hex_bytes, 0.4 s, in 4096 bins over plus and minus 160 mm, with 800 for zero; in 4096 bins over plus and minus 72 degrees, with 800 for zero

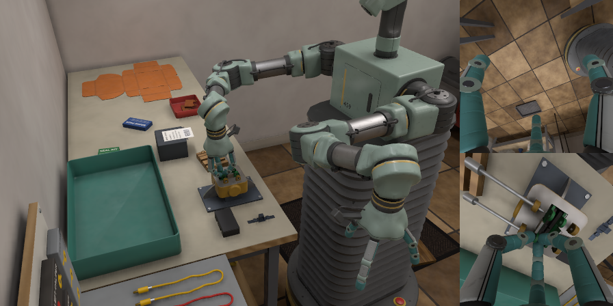R -56 806 1101, 5 100 7, 34 5 -94, 6, tips 0 -11 144, 6 8 143, -8 8 145. L 282 686 614, 0 100 0, -43 0 90, 142, tips 0 82 147, 71 -41 147, -71 -41 147. Base. Camera 903, -2 55 83, 100 4 0

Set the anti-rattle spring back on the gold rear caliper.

8CD9676B97E87ED80FF348008137FE8147F080B7D4809806800800800800800800000800800800800800800800800800800800800
